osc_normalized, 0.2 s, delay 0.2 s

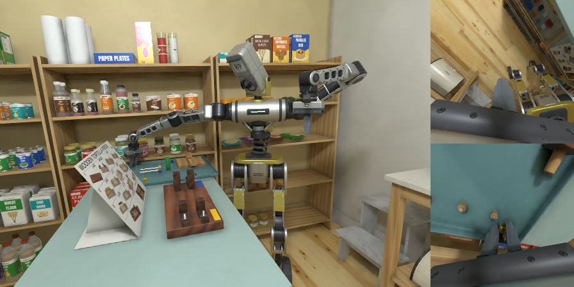R 33 -828 19, -14 -23 -96, 85 -52 0, 15. L 380 200 287, 0 0 -100, -48 -88 0, 0. Base. Camera 1345 5 439, -96 -19 -20, -19 98 -4

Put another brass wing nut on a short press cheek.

[-0.003, 0.002, 0.122, 0.000, 0.000, 0.000, 1.00, 0.000, 0.000, 0.000, 0.000, 0.000, 0.000, 1.00, 0.000, 0.000, 0.000]
